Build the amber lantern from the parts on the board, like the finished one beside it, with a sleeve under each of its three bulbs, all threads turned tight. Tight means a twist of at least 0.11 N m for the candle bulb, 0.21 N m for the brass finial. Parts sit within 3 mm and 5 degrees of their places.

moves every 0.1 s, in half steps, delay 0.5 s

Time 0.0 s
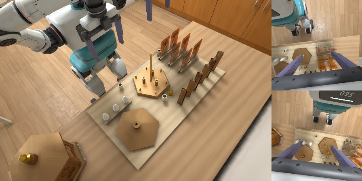C559 R459618369500600500570500572128e390565343 L517617429500600500570500572128e507564503

hold
R500496500 L500496500
R500484500e500484500 L500484500e500484500
R500470500e500468500 L500470500e500468500
R500458500e500460500 L500458500e500460500
R500450500e501458502 L500450500e499458498
R500450500e501458502 L500450500e499456498
R500458500e500458500 L500458500e500458500
R500460500e500458500 L500460500e500458500
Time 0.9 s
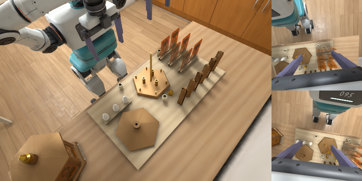C559 R459615368500600500570500572128e390564343 L517615429500600500570500572128e506563502

R500460500e500458500 L500460500e500458500
R500460500e500458500 L500460500e500458500
R500458500e500458500 L500458500e500458500
R500460500e500458500 L500460500e500460500
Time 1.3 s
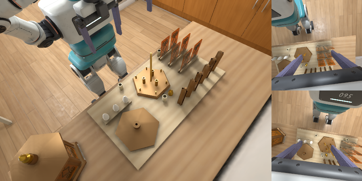C559 R459605368500600500570500572128e390555344 L517604429500600500570500572128e506553502

R500468500e499462498 L500468500e501462502
R500482500e499472496 L500482500e503472503
hold
R500500500
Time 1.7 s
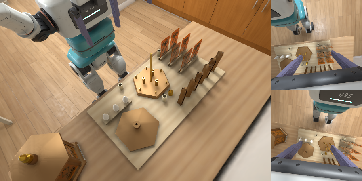C559 R459596368500600500570500572128e390545344 L517595429500600500570500572128e506544502

hold
hold
hold
B504500498
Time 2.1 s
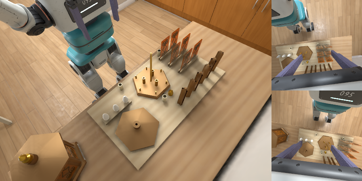C559 R459590369500600500570500572128e390537343 L517589429500600500570500572128e506536503

B515500491
B530500483
B539499478
L505502493 B538499479
B527499485
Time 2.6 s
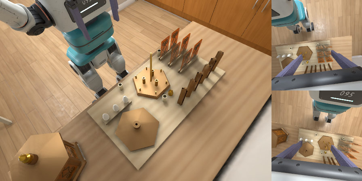C559 R459590369500600500570500572128e390537343 L517589429500600500570500572128e507536503

B511500493
hold
hold
hold
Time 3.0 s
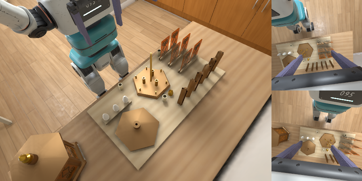C559 R464590358500600500573500568128e393537336 L524589417500600500573500569128e517536490

hold
hold
hold
hold
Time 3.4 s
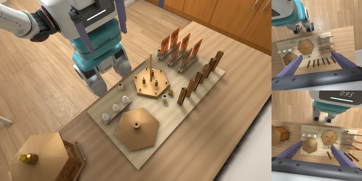C559 R466590351500600500575500566128e395537331 L528589408500600500575500566128e523536481

L501500502
L504498505500498500500
L508498512499496498500
L512496516499492498500e495500518
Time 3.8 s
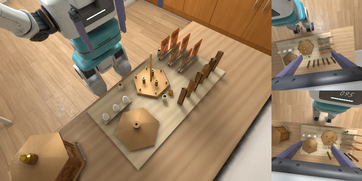C559 R466590352500600500575500566128e395537332 L528589408500600500575500566128e523536482

L516494521499490498500e490500522
L517494525496490498500e490504528
L519496531496488498500e491506535
L522494537496486498500e490508538
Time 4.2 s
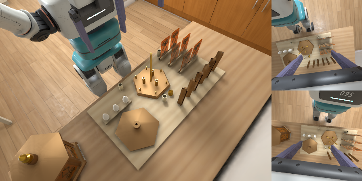C559 R466590352500600500575500566128e395537332 L528589409500600500574500567128e523536482

L523496541496484498500e489510539
L523498544496484501500e487514543
L522500547496482501500e487518546
L519502550493482501500e487522549
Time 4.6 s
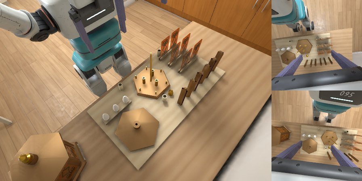C559 R466590352500600500575500566128e395537332 L531588413501600498570501572128e521537488

L518506551493482504500e488528550
L516510549493482504500e490532549
L512514548494484505500e491536548
L508520546492484507500e493540546
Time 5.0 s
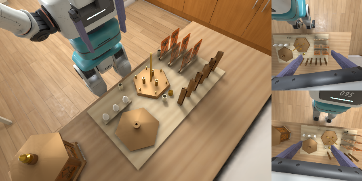C559 R466590352500600500575500566128e395537332 L536587422502600494561503579128e519539497

L506524543491486508500e494546545
L503528537491488511500e497550540
L498532528492490512500e502554536
L494536521492494512500e505556530
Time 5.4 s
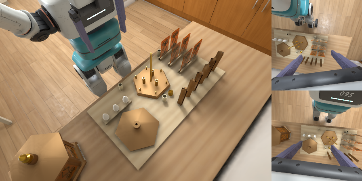C559 R466590352500600500575500566128e395537332 L540588433501599488549510587128e516546509

L491538514492496512500e508558525
L487538506492498512500e512558516
L484536500494502511500e516558510
L482536492495504510500e523556502
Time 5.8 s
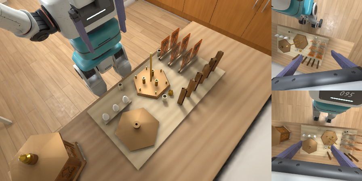C559 R466590352500600500575500566128e395537332 L541594443496598480538520590128e515557519

L478534484495508510500e527556495
L477532480497510508500e529550488
L476528476498512507500e529544485
L475524474498514504500e533538477
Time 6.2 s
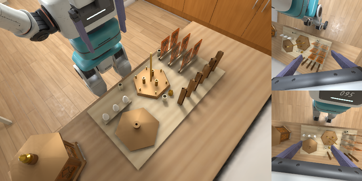C559 R466590352500600500575500566128e395537332 L539602446488595473532530590128e517570524

L474522473501516502500e534530473
L472518474503516500500e535522470
L473516476504514499500e532516470
L476512476505514496500
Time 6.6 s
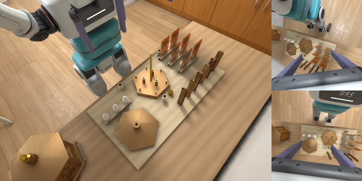C559 R466590352500600500575500566128e395537332 L535610443479593470535536587128e522582524

L477510477505516493500
L479510482506516492500e525498468
Re500496497 L483508486508514491500e522488470
L485506489506512489500e518484471
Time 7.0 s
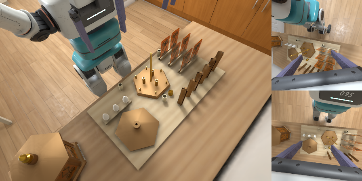C559 R466590352500600500575500566128e395537332 L529615437474593473544536582128e529589518

Re499502498 L488502489508512488500e519480470
L491502492508512488500e513478473
L493502495508510488500e510476475
L494502500508506488500e507476481
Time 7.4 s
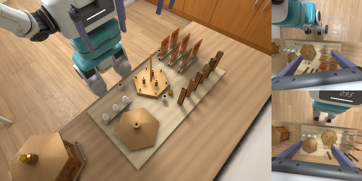C559 R466590352500600500575500566128e395537332 L524617432476595480555530578128e536590510

L497502500508506488500
L498500501506506489500e504478486
L500500503506504489500
L501500502505502490500
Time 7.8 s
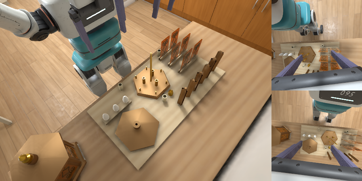C559 R466590352500600500575500566128e395537331 L521618430483598488564520574128e540586504

L501500502505502493500e501484492
L501498502505502493500
L501498502503502495500
L501500502502500496500
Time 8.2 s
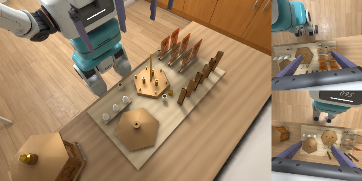C559 R466590352500600500575500566128e395537332 L520618430492600495569510571128e541581500

hold
hold
R495498494 L500516500500502500460
R485502486 L500536500500502500460e496508511
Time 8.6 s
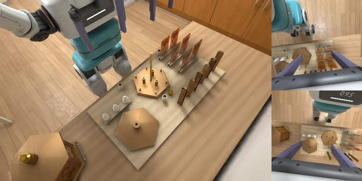C559 R466590352500600500575500566128e395537332 L521618430498600499571502571128e542578498

R473524476 L500562500500500500460
R464552465 L500582500
R460570460e451532468 L500594500500500500460
R460578460e451534471 L500598500500500500460
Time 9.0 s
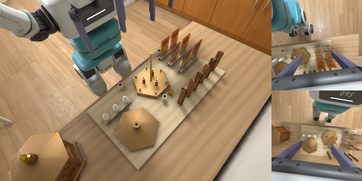C559 R466590352500600500575500566128e395537332 L521618430500600500571500571128e542577497

R460582463e455538470 L498596501500500500471
R461584465e458542470 L500596500
R465584466e462542475 L500596500
R467586468e465542478 L500594500
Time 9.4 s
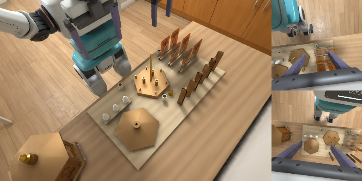C559 R460595347500600500575500566128e389541327 L521631430500600500571500570088e542581500

R468588469e469542479 L500588500
R471588472 L500578500
R477584477 L500556500
R483576483 L500534500
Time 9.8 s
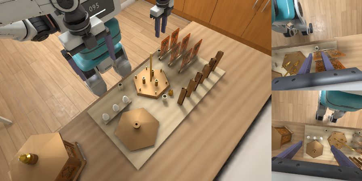C559 R452614338500600500575500566128e379549320 L521653430500600501571500570040e541588502

R489556491 L500516500
R496534495
R499516498
hold
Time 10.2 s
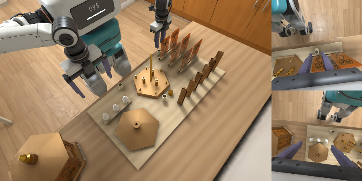C559 R445633331500600500575500566128e372559315 L521673430500600501571500570040e542591501

hold
hold
L502516499
L503534497
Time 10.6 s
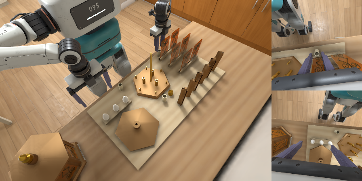C559 R442646329500600500575500566128e370565313 L521678431500600501571500570040e543592500

L502536499
L502528499
L500516500497500500500
hold
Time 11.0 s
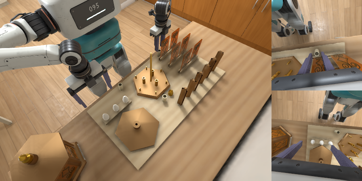C559 R442647329500600500575500566128e370566313 L521678430500600500571500570040e543592500

hold
hold
L500500500500500500474
hold
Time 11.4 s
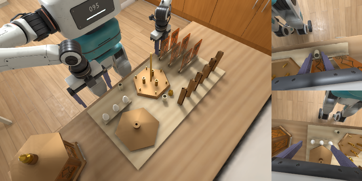C559 R442647329500600500575500566128e370566313 L521685430500600500571500570040e544594497

hold
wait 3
L500496500
L500480500
L500460500
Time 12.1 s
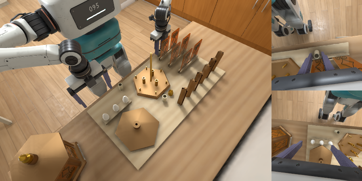C559 R442647329500600500575500566128e370565313 L521686430500600499571500570034e544594498

L500430500
L500406500
L500396500
L500396500
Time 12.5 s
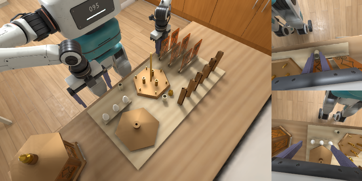C559 R442647329500600500575500566128e370565313 L521685430500600500571501570024e544594498

L500400500e499472496
L499410493503502500500e507466483
L498430467501506502500e517460456
Re500496503 L497450442501508502500
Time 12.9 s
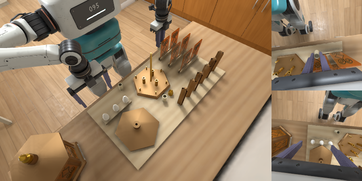C559 R442647329500600500575500566128e370565313 L521668430500600499571501570024e541592502

L501472416500512500500
L505494400500516500500
L507512393500516500500
L509520394497516500500
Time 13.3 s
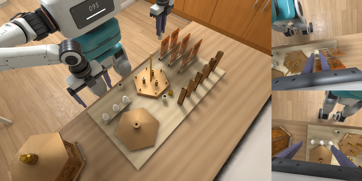C559 R442647329500600500575500566128e370565313 L521647429500600499572500569024e541586502

L506526397497516500500
L498532398496516498500
L487540400496516498500e492502403
L477544406497514500500e487506406
